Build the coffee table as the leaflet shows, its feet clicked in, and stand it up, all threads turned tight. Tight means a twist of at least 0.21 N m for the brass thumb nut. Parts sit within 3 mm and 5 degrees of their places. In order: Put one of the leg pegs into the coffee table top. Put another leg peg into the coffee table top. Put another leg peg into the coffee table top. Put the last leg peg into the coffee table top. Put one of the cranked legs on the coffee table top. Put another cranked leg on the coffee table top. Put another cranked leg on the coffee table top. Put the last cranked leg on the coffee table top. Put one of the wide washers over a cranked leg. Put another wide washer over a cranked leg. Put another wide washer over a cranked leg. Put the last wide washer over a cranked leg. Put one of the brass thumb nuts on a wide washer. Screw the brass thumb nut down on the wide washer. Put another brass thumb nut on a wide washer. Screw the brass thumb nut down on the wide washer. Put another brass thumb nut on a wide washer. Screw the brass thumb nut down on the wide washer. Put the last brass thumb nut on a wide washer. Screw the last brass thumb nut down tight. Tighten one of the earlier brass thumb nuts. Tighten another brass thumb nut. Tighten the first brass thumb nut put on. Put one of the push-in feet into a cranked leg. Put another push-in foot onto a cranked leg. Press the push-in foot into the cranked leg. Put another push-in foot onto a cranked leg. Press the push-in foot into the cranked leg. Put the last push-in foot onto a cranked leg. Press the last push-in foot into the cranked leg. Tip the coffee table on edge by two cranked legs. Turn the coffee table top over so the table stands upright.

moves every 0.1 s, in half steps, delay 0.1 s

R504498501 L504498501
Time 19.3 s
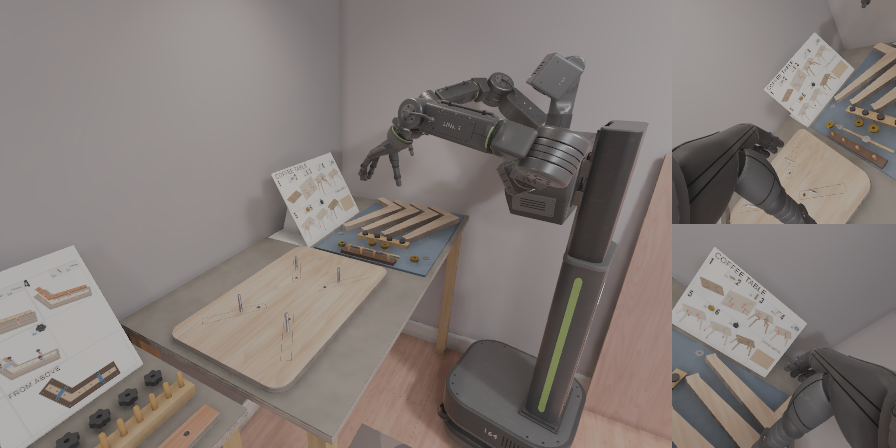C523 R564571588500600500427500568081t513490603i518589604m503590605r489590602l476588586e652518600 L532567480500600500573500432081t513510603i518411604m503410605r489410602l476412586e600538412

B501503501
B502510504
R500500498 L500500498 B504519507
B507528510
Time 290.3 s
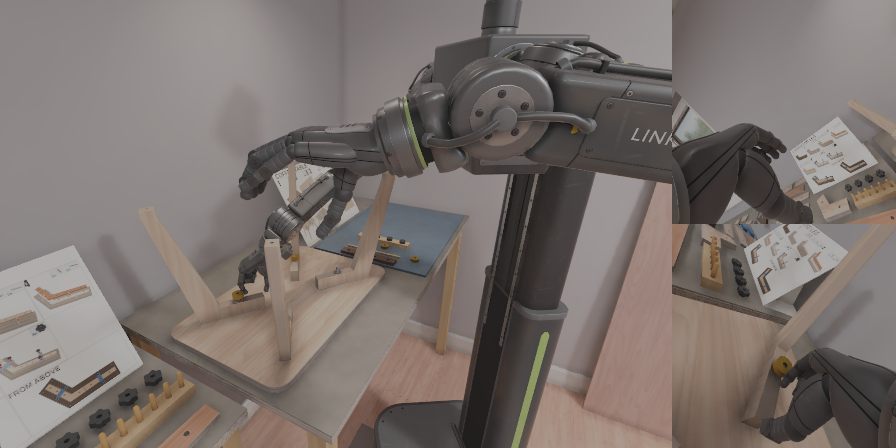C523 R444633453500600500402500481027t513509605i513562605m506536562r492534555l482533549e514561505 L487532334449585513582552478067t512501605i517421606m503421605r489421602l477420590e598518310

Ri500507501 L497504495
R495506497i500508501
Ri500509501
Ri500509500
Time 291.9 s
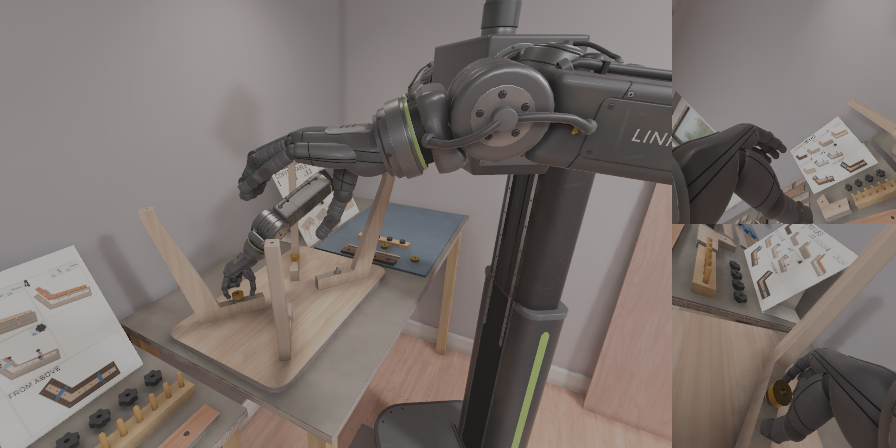C523 R436633448500600500402501479030t513509605i513569605m506536562r492534555l482533549e509559494 L487532334450585513582552478067t512501605i517421606m503421605r489421602l477420590e598518310

hold
hold
R498504500
R501504504
R505504507
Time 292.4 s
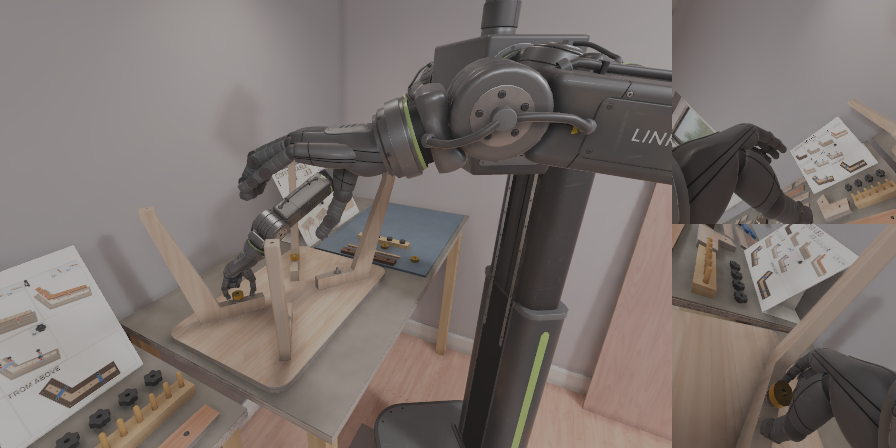C523 R436633448500600500402500479031t513509605i513569605m506536562r492534555l482533549e509559494 L487532334450585513582552478067t512501605i517421606m503421605r489421602l477420590e598518310

R504506509
R504504509
R504504509
R506504510
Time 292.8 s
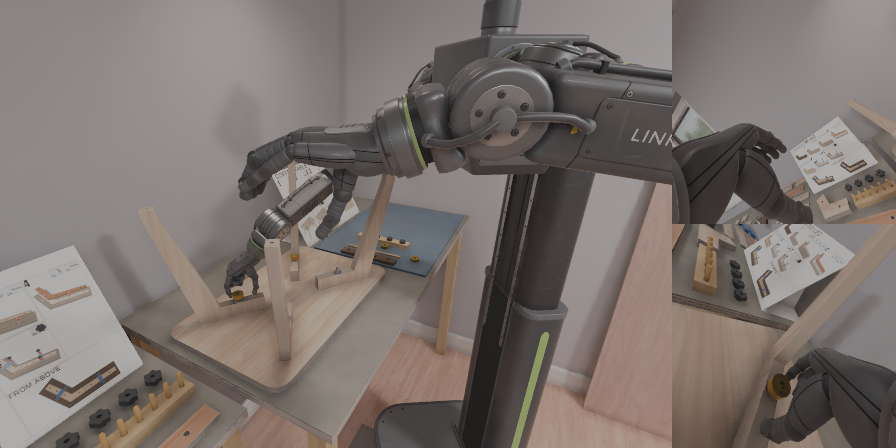C523 R438633450500600500402500479031t513509605i513570605m506536562r492534555l482533549e510560497 L487532334450585513582552478067t512501605i517421606m503421605r489421602l477420590e598518310

R506506510i500498500
R506506510i500497500
R509506508i500495501
R509506506i501494501
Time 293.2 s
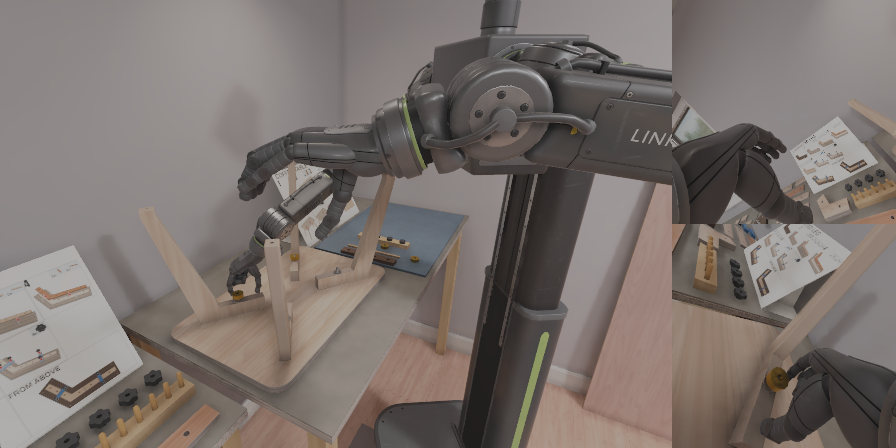C523 R440633452500600500402500479033t513509605i512573605m506536562r492534555l482533549e512560501 L486532334450585513582552478067t512501605i517421606m503421605r489421602l477420590e598518310

R510506502i501493500
R512506501i501492500
R513506499i501491500
R513504495
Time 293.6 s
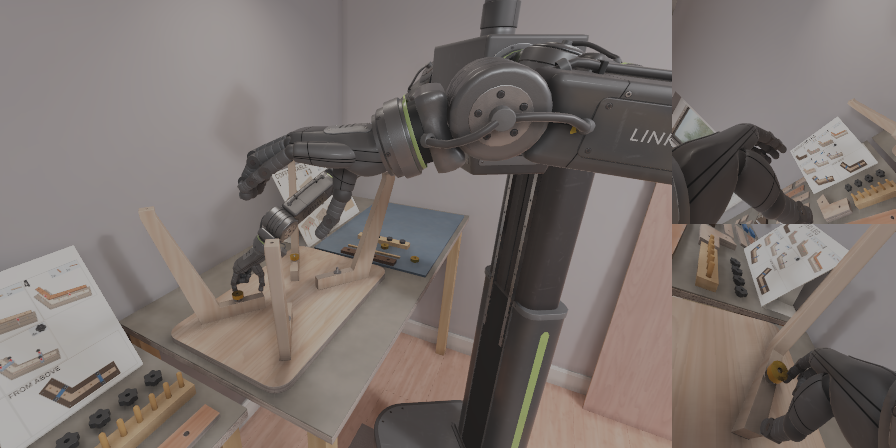C523 R441633453500600500402500479032t513509605i512571605m506536562r492534555l482533549e513561503 L486532335450585513582552478067t512501605i517421606m503421605r489421602l477420590e598518310

R512504492i502493500
R512504490i502494499
R511504488
R507504485i502498500
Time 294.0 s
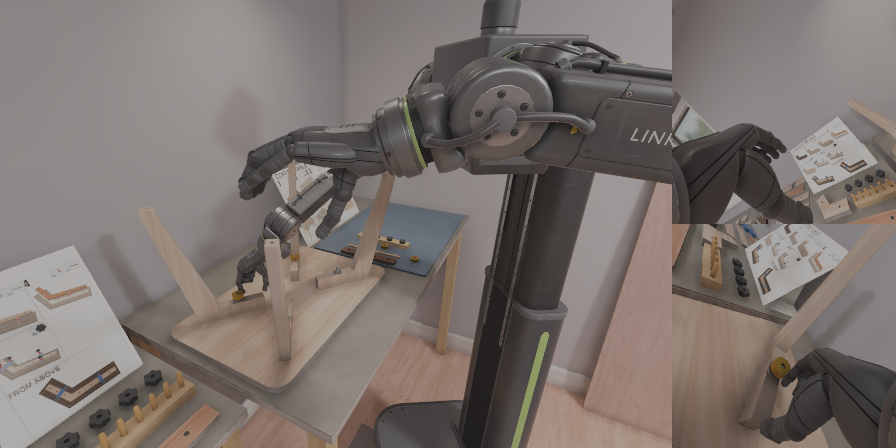C523 R444633453500600500402500480028t513509605i512564605m506536562r492534555l482533549e514561504 L487532335450585513582552478067t512501605i517421606m503421605r489421602l477420590e598518310

R506506483i502501501
R504506482i502503501e504496519
R504506482i502505501
R502506482i502506500
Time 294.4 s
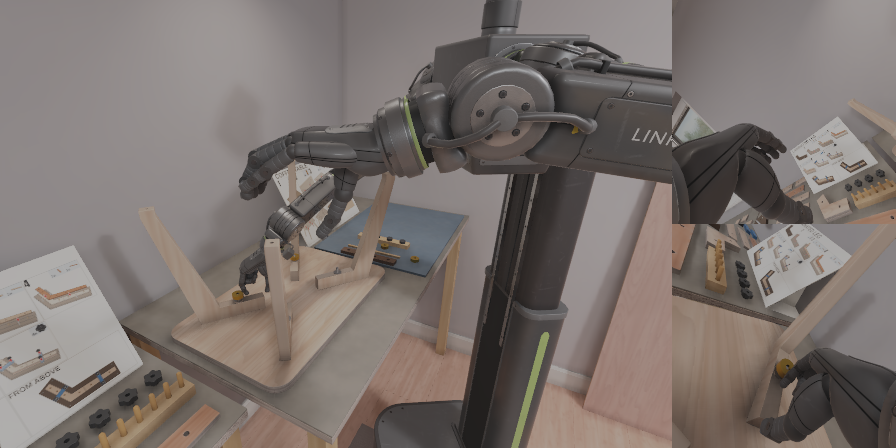C523 R446633451500600500402500480027t513510605i513562605m506536562r492534555l482533549e514562504 L487532334449585513582552478067t512501605i517421606m503421605r489421602l477420590e598518310

R498506481i501507500
R494506480i501507500
R492506480i500508500
R490506479i500509500
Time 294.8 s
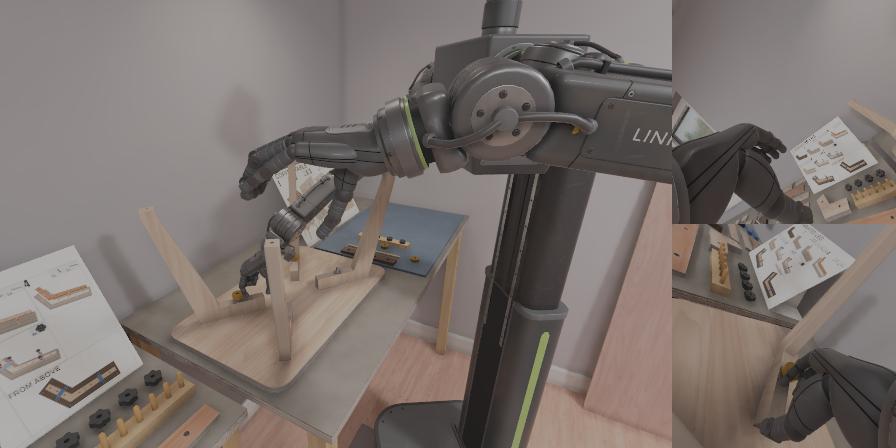C523 R447633449500600500402500479028t513510605i514564605m506536562r492534555l482533549e514562503 L487532334449585513582552478067t512501605i517421606m503421605r489421602l477420590e598518310

R488506481
R485506484i499509500
R483506486
R482504488i498508500
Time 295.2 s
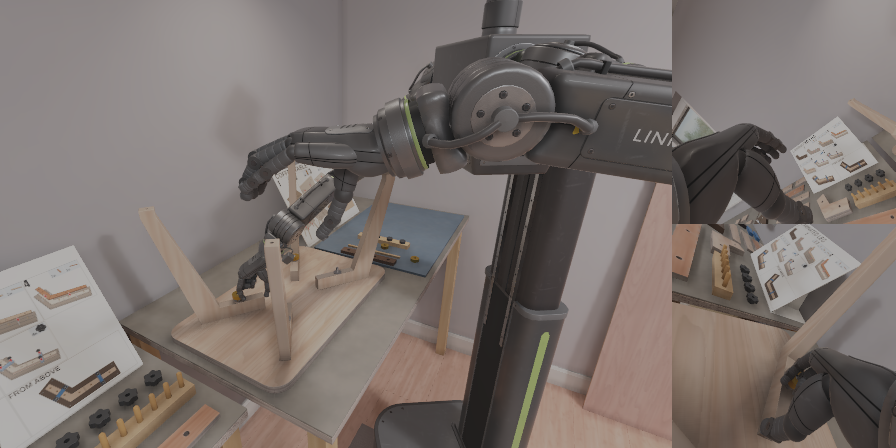C523 R446633446500600500402500479030t513510605i514568606m506536562r492534555l482533549e513562500 L487532334450585513582552478067t512501605i517421606m503421605r489421602l477420590e598518310

R481504492
R481504494
R478504495
R478504495i498504499
